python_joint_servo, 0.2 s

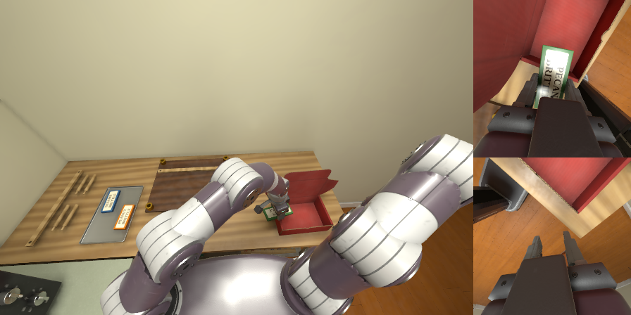R joints 58 18 28 121 -1 13 -108, 209 -433 151, 0 -1 -100, 77 -64 0, 45. L joints -53 44 23 77 10 27 -33, 344 -219 120, 4 -18 -98, -98 -22 0, 54. Torso joints 870. Base. Camera 20 -11 845, 67 -6 -74, -9 -100 0
right.servo_j([1.018, 0.311, 0.480, 2.116, -0.014, 0.228, -1.881])
right.gripper.move(0.045)
left.servo_j([-0.926, 0.764, 0.400, 1.347, 0.176, 0.468, -0.573])
left.gripper.move(0.054)
torso.move(0.870)
base.move(0.000, 0.000, 0.000)

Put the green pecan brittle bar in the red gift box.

right.servo_j([1.018, 0.311, 0.480, 2.116, -0.012, 0.229, -1.883])
left.servo_j([-0.972, 0.936, 0.319, 1.136, 0.206, 0.549, -0.641])
left.gripper.move(0.050)
